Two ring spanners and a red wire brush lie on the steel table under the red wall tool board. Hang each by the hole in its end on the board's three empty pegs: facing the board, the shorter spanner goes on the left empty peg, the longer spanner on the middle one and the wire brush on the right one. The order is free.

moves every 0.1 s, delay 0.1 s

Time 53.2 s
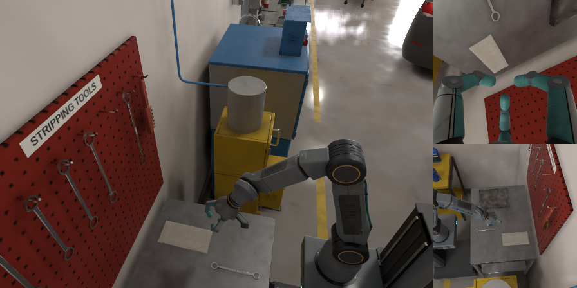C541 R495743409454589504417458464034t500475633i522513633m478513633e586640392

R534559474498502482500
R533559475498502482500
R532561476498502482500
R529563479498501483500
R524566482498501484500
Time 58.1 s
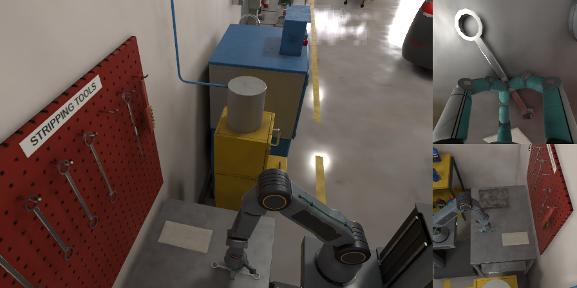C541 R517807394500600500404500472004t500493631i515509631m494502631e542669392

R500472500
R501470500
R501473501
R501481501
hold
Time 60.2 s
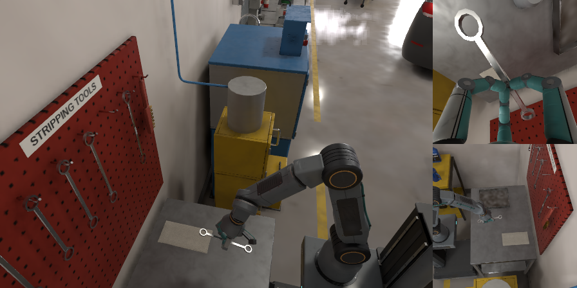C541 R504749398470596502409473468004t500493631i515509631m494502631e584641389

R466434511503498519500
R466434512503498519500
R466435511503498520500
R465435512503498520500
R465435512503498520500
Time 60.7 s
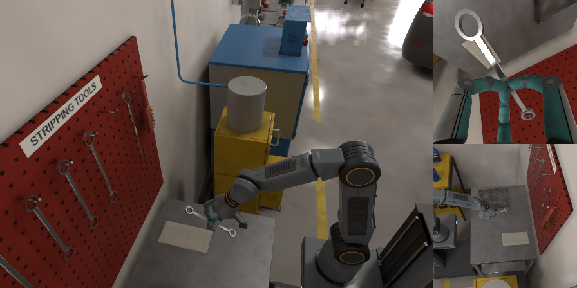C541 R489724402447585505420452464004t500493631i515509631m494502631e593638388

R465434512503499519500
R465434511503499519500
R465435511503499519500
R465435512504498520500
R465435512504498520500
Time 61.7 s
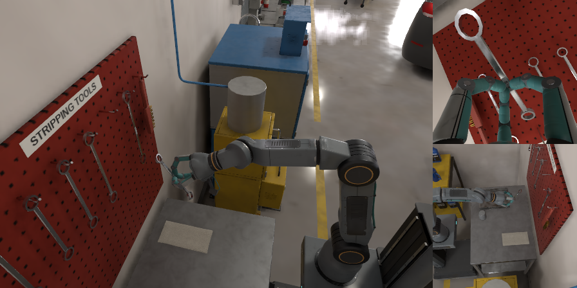C541 R460672411412547508455423456004t500493631i515509631m494502631e592638390

R463436512504499519500
R462438512504500519500
R463442511503500518500
R466448509503500517500
R472458507503500514500
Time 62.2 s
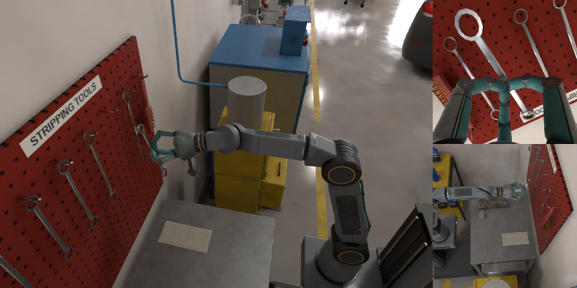C541 R445648415403524509475416452004t500493631i515509631m494502631e582642393

R479469505502500510500
R487480503
hold
R498495500500500502500
hold
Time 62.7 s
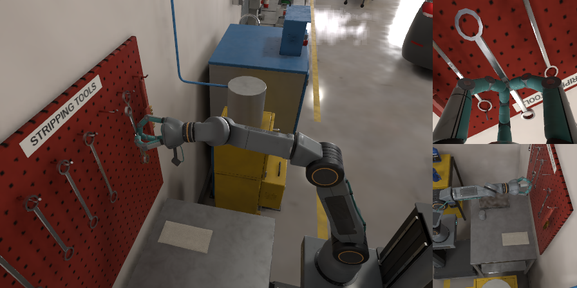C541 R437636417401512509485415450004t500493631i515509631m494502631e574645395

R501499500
hold
hold
R496499502
R491499503
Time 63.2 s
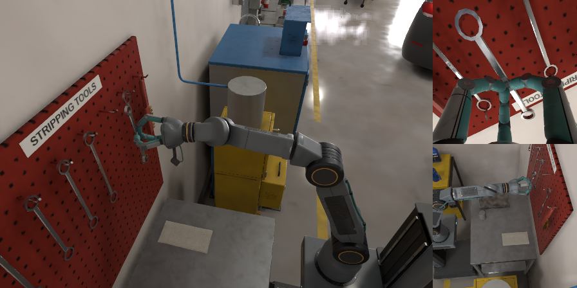C541 R437635417401511509486415450004t500493631i515509631m494502631e574645394

R486500503500501500500
R484501504
R484501503500501501500
R484502504
R484504504500500502500
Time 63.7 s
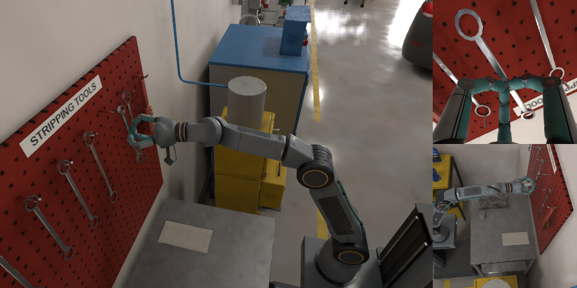C541 R431636418401511510486415450004t500493631i515509631m494502631e568648395

R484506504
R483508505500500503500
R481509505500500503500
R481509505501500504500
R483508504
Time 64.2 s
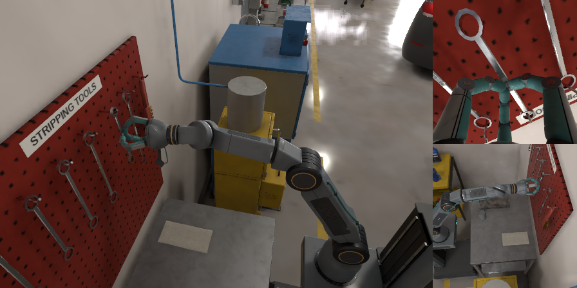C541 R425638420401508510488414450004t500493631i515509631m494502631e562652397

R489505503501500503500
hold
hold
hold
hold
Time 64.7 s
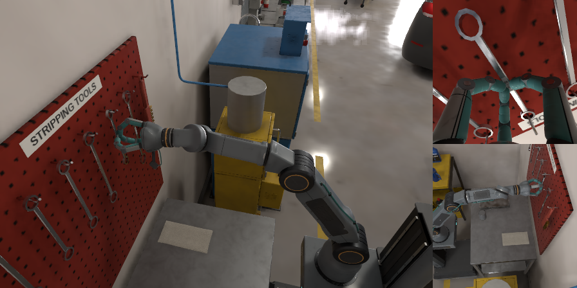C541 R420641421401505510491414449004t500493631i515509631m494502631e557655398

hold
Rt500508494i487492491m512494490
Rt500498498i494497496m501500496
Rt500487501i503502500m489508500
Rt500483503i507504502m485511502
Rt500483504i508504502m484512503
Rt500492501m491506502
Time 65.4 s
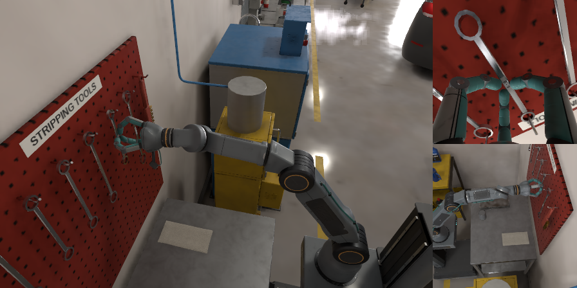C541 R420641421401505510491414449020t500482632i517510631m486508631e557655398

Rt500499499i502501500m497502500
hold
Rm501499500
hold
R505498500
R512498499499501499500
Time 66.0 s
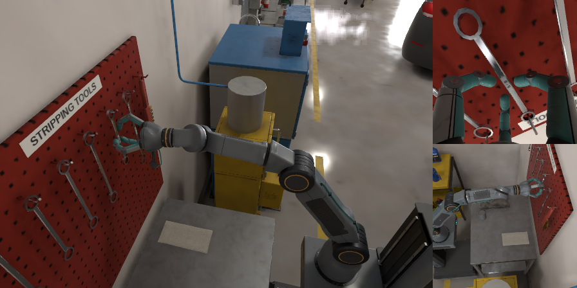C541 R420641421401505510491414449034t500475633i522513632m478513633e557655398

R524499497499501496500
R536502495499501492500
R547507491499501487500
R555515489498501482500
R559524487498502479500t500491502i510506506m489506506
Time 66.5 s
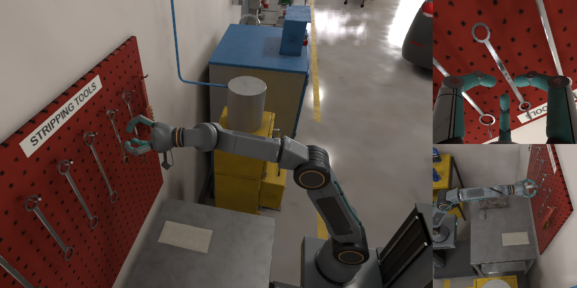C541 R431642419401513511483415450034t500475633i522513632m479512633e567649396

R560533487497502477500t500487509i513507511m487508511
R557539487498503477500t500485512i511507510m488507510
R554544486498502478500i507504507m492505507
R549546486498502479500
R544544487498502481500
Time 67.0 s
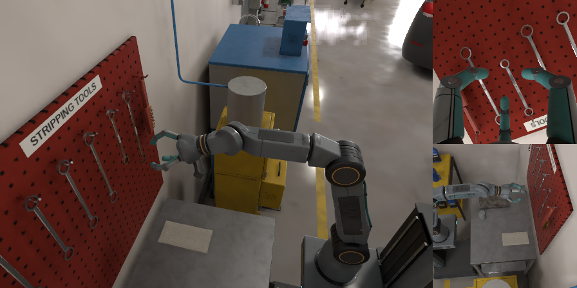C541 R453657413409540512459422453067t500459645i536521645m463521645e585640391

R537538489498502484500
R528529492498501488500t500498500
R519519495499501491500t500499500
Rt500499500
hold
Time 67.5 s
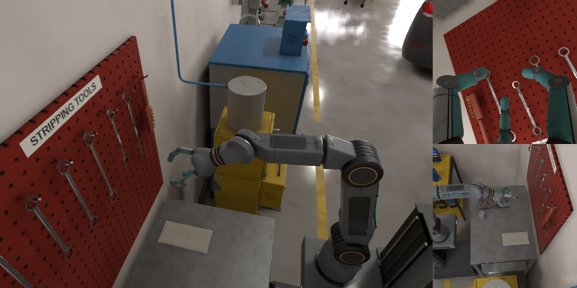C541 R466670410418556513445430455070t500457645i537521645m462522646e594638388

hold
hold
hold
hold
hold
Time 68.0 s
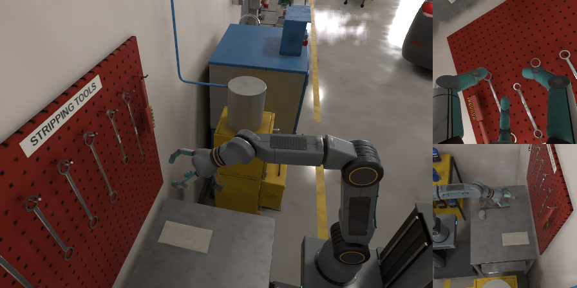C541 R466670410419558513443431455070t500457645i537521645m462522646e595638388

R500500500
hold
hold
hold
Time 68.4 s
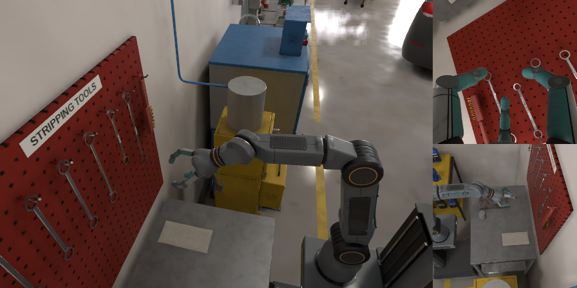C541 R466671410419558513443431455070t500457645i537521645m462522646e595638388

R500499501
done
